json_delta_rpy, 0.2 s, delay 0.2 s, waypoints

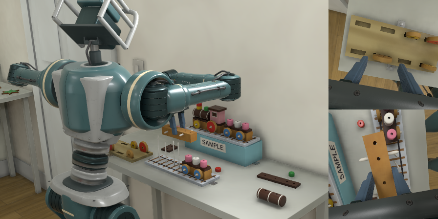R 389 -24 152, -1 -17 -99, -100 6 0, 37. L 322 335 89, 26 -4 -96, -10 -99 1, 64. Base. Camera -914 -1175 762, 70 66 -29, 67 -74 -6

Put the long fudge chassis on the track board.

{"right": {"position": {"x": -31.9, "y": 36.6, "z": 17.5}, "rotation": {"roll": 0.0, "pitch": 0.0, "yaw": -1.9}}, "left": {"position": {"x": 0.0, "y": -0.1, "z": 0.1}, "rotation": {"roll": 0.2, "pitch": 0.0, "yaw": -0.8}}, "base": {"forward": -0.1, "left": 0.0, "turn_left": 0.0}}
